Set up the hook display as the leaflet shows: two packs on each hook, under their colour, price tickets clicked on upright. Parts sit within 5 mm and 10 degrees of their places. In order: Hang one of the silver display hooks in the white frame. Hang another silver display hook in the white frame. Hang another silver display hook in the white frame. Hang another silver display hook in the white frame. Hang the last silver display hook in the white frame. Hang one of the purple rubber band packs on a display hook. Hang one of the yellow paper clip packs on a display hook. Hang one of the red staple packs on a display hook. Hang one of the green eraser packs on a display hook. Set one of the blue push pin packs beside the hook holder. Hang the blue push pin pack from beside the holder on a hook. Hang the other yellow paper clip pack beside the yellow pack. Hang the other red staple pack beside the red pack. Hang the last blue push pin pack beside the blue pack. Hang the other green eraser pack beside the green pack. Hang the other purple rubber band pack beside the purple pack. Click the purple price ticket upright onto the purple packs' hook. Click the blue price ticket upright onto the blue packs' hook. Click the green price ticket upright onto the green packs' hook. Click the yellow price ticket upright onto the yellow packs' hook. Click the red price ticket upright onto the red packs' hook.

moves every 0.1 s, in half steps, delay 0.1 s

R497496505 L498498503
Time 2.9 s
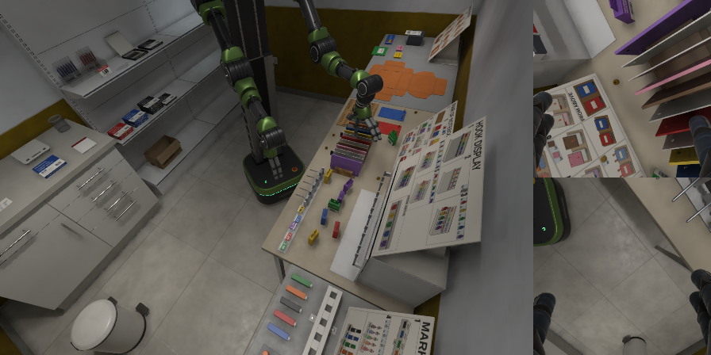C550 R482707438500600500540500409126t500425646i512574647m488574647e457620497 L594698464519588456465548580126t500575645i512426647m488426647e554635554

hold
hold
L499498502
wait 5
R497498505498502499500t500501500i500499500m500499500 L500498507500502500500t500499500i500501500m500501500
R487508502495508497500t500509500i500491500m500491500 L504500533500510496500t500491500i500509500m500509500
R473520498492518493500t500512500i500488500m500488500 L509502562501518491500t500488500i500512500m500512500
R459532494490528489500t500511500i500489500m500489500 L512506592500526488500t500489500i500511500m500511500
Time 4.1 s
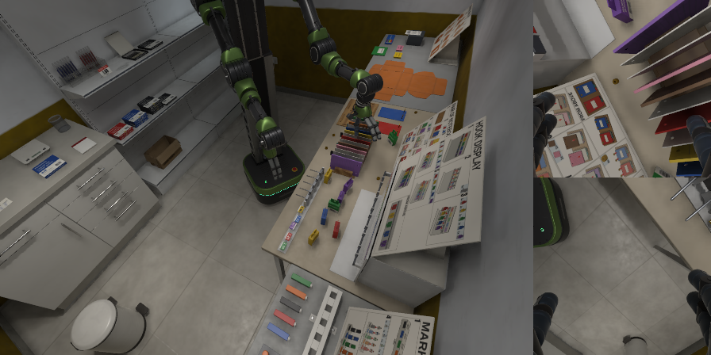C550 R481708438501600499538499408121t500430646i512568647m488568647e456622498 L594698466519588456468548581122t500570646i512431647m488431647e554636555

R449538492487534487500t500510499i500490499m500490499 L516504608499532486500t500489500i500511500m500511500
R442542491485538486500t500511500i500489500m500489500 L517506618500536484500t500489500i500511500m500511500
R441542493485540486500t500511500i500489500m500489500 L517508618499536483500t500489500i500511500m500511500
R440540494485542486500t500512500i500488500m500488500 L517508618500536484500t500489500i500511500m500511500
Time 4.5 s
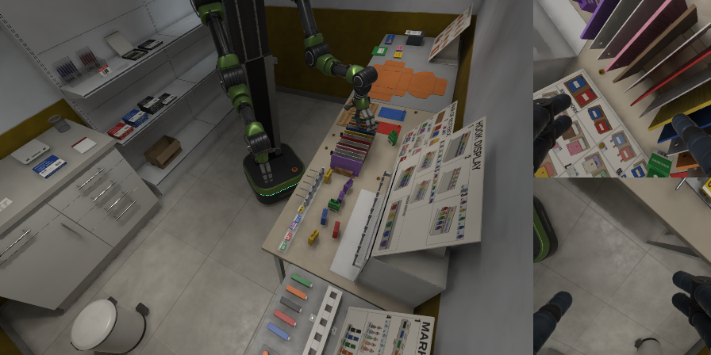C550 R473715435507599491519490402093t500444646i512555647m488555647e449630502 L597699483517586452487550586094t500556646i512445647m488445647e550647570

R441536497485542486500t500511500i500489500m500489500 L518508616500536484500t500489498i500511497m500511497
R439532500483542485500t500500499i500500499m500500499 L520508617501536482500t500489494i500511493m500511493
R439528505486542484500t500508500i500494500m500494500 L520508617501536482500t500488488i500512487m500512487
R440522510486542484500t500503500i500497500m500497500 L519508619500536484500t500488485i500512486m500512486
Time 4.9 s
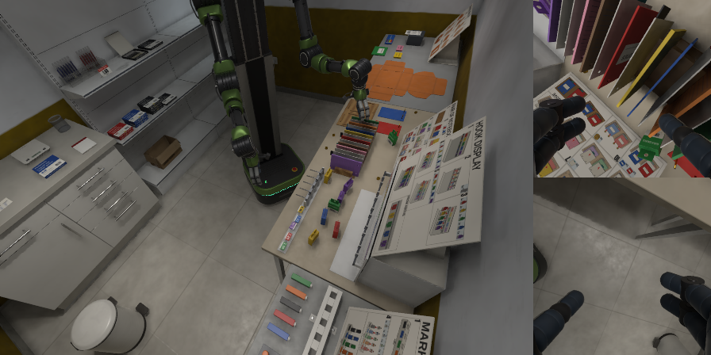C550 R463721434511597480493481402076t500453645i512546647m488546647e440638509 L600700503515584449511550586065t500542642i512460642m488460642e544655587

R441518513486542484500t500505500i500495500m500495500 L517508618500536484500t500489489i500511490m500511490
R440514518486542484500t500507500i500494500m500494500 L517508618500536484500t500489494i500511495m500511495
R441510520488542486500t500519497i500486498m500486498 L518508616500536481500t500490498i500510499m500510499
R441504525488542486500t500505500i500496500m500496500 L520508617500534481500t500487500i500512500m500512500
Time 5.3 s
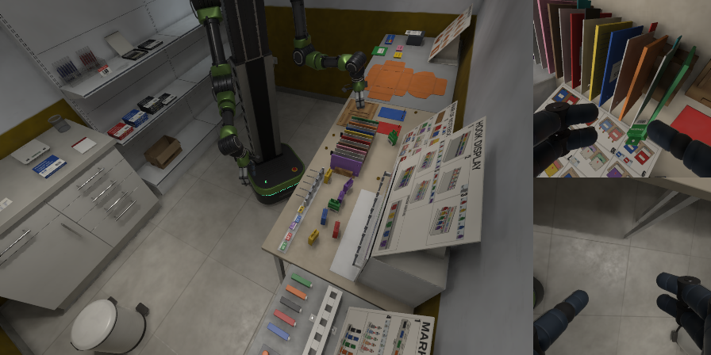C550 R453724436514594470468475409062t500460646i512540647m488540647e432646519 L604701523511583446533548581038t500528630i512473631m488473631e537659602

R443500529489542484500t500495500i500503500m500503500 L518508616500534484500t500497499i500502500m500502500
R445496532489542484500 L518508616500534484500t500491495i500506497m500506497
R447490533489542484500 L518506616500536484500t500498499i500501499m500501499
R449486537489542484500 L518508616501536482500t500491497i500507498m500507498
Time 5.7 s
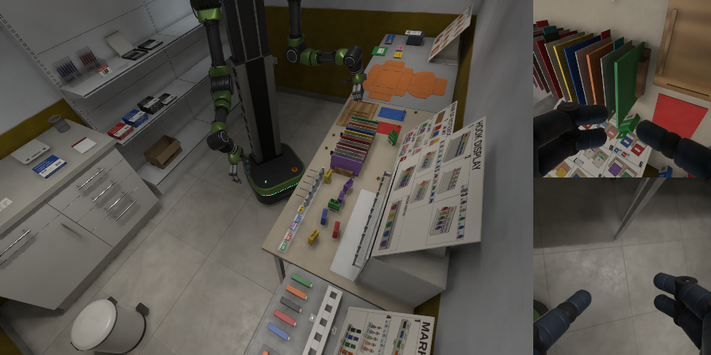C550 R443724441513591460444474421062t500460645i512539646m488539646e427653532 L607703542507582443554545572021t500519627i512481629m488481629e527660613

R450482540490542482500 L520508617501536482500t500500503i500501502m500501502
R452478544490542482500 L520508617501536482500t500497500i500503500m500503500
R456472546490542482500 L519506612500534484500t500491495i500508497m500508497
R458466550491542480500 L516506601500530484500t500501502i500500501m500500501
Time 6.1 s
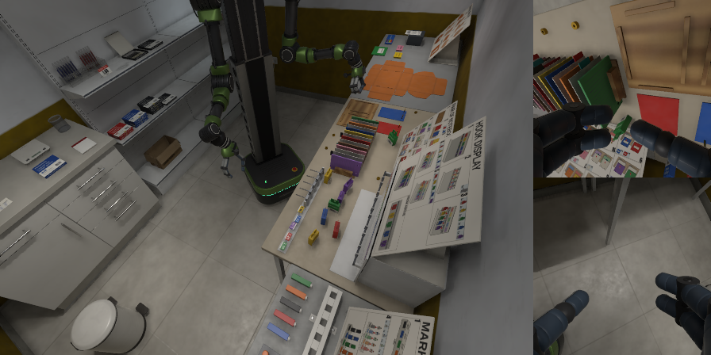C550 R435721447511587452424477439064t500459645i512540646m488540646e425657546 L610704561503582442572538558014t500515628i512484630m488484630e518659617

R460462551491540480500 L513506583501524487500t500504502
R463458553491540480500 L507504554501516491500t500507504
R466456552491538480500
R471452552491536480500 L502500508
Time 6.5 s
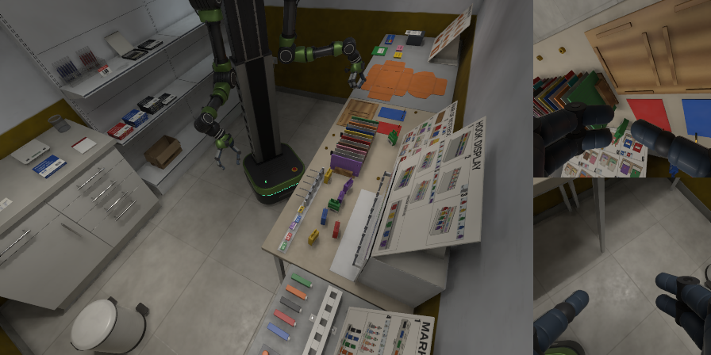C550 R428715455509583445410484460064t500459645i512540646m488540646e426659561 L612705574500582442581533548015t500517629i512484631m488484631e513658615

R473450552491536480500
R476448551491534480500
R479450550493532481500
R482454545493528484500
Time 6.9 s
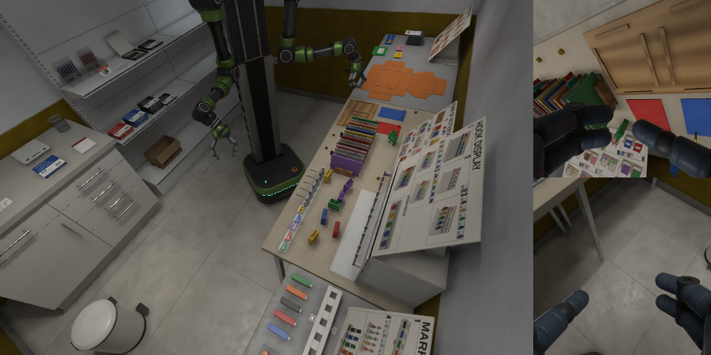C550 R424706463506579440402493481064t500459645i512540646m488540646e429659574 L613705575501582442582533547016t500517629i512484631m488484631e513658615

R484464537494522487500
R491476523495514492500
hold
hold
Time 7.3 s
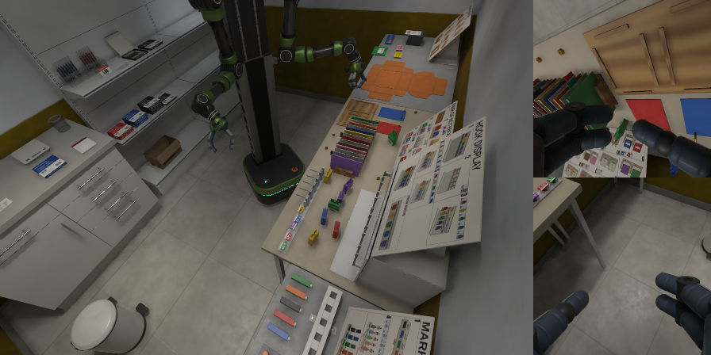C550 R422700469504577436400500493064t500459645i512540646m488540646e433658583 L613705575501582442582533547016t500517629i512484631m488484631e513658615

hold
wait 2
R498500503 L498498503
hold
hold
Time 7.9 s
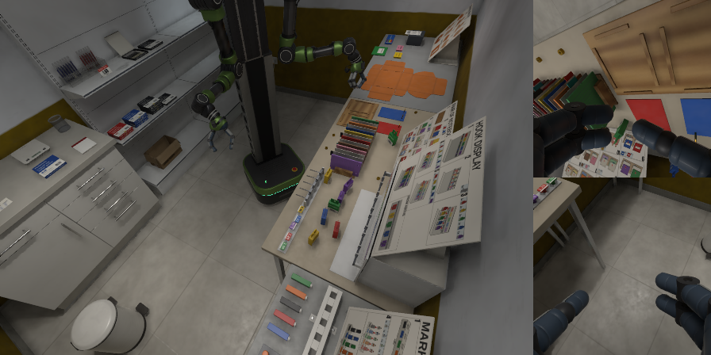C550 R422700469504577436400500493064t500459645i512540646m488540646e434658583 L613705575501582442582533547016t500517629i512484631m488484631e513658615

hold
R499498502
B502498501
B505493501
B509488502
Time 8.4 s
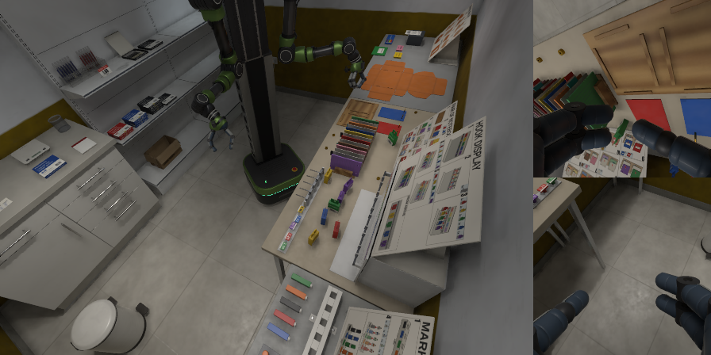C550 R422700469504577436400500493064t500459645i512540646m488540646e434658583 L613705575501582442582533547016t500517629i512484631m488484631e513658614

B512483504
B516478505
B520473506
B524468507
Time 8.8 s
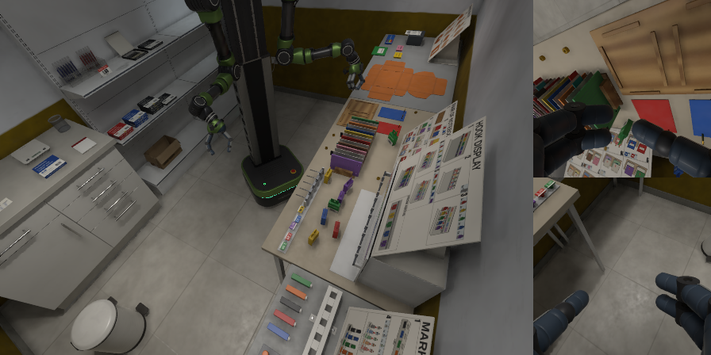C550 R419700462505577436400499492064t500459645i512540646m488540646e430658576 L609705570501582442581533548016t500517629i512484631m488484631e509658608

B526464508
B529460508
B532457509
B535453510
